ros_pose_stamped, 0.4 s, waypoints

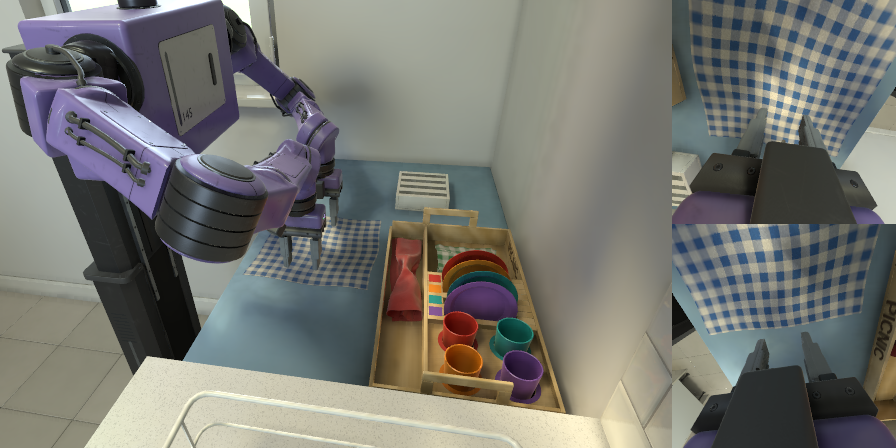R 313 -59 884, -1 0 -100, 100 -1 -1, 48. L 316 125 871, 1 0 -100, -100 0 -1, 47. Base. Camera 512 -716 1405, -16 83 -54, 98 18 -2
right_pose: {position: {x: 0.3128, y: -0.0588, z: 0.8843}, orientation: {x: -0.709, y: -0.705, z: 0.004, w: 0.001}}
right_gripper: {position: 0.0480}
left_pose: {position: {x: 0.3158, y: 0.1246, z: 0.8710}, orientation: {x: -0.706, y: 0.708, z: -0.003, w: 0.001}}
left_gripper: {position: 0.0470}
base: {forward: 0.0000, left: 0.0000, turn_left: 0.000}

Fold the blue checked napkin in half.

right_pose: {position: {x: 0.3122, y: -0.0205, z: 0.8535}, orientation: {x: -0.709, y: -0.705, z: 0.002, w: 0.002}}
left_pose: {position: {x: 0.3165, y: 0.1675, z: 0.8532}, orientation: {x: -0.706, y: 0.708, z: -0.001, w: 0.002}}
base: {forward: 0.0001, left: 0.0000, turn_left: 0.000}
